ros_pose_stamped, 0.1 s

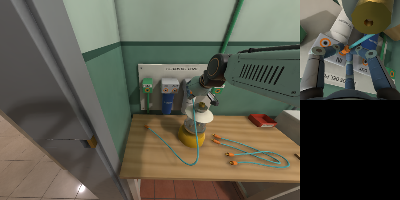R 576 17 252, 68 4 -74, -6 100 0, 11, tips 0 -24 146, 5 5 145, -9 4 146. Base. Camera 111 213 523, 82 3 -57, 4 -100 0
pose: {position: {x: 0.5761, y: 0.0168, z: 0.2520}, orientation: {x: -0.031, y: 0.931, z: 0.010, w: 0.363}}
gripper: {position: 0.0110}
thumb: {thumb_x: 0.0000, thumb_y: -0.0237, thumb_z: 0.1457}
index: {index_x: 0.0048, index_y: 0.0050, index_z: 0.1447}
middle: {middle_x: -0.0092, middle_y: 0.0039, middle_z: 0.1463}
base: {forward: 0.0000, left: 0.0000, turn_left: 0.000}

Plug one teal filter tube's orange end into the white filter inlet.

pose: {position: {x: 0.5790, y: 0.0169, z: 0.2524}, orientation: {x: -0.031, y: 0.931, z: 0.010, w: 0.364}}
gripper: {position: 0.0000}
thumb: {thumb_x: 0.0000, thumb_y: -0.0172, thumb_z: 0.1428}
index: {index_x: 0.0030, index_y: -0.0008, index_z: 0.1428}
middle: {middle_x: -0.0065, middle_y: 0.0016, middle_z: 0.1443}
base: {forward: 0.0001, left: 0.0001, turn_left: 0.000}
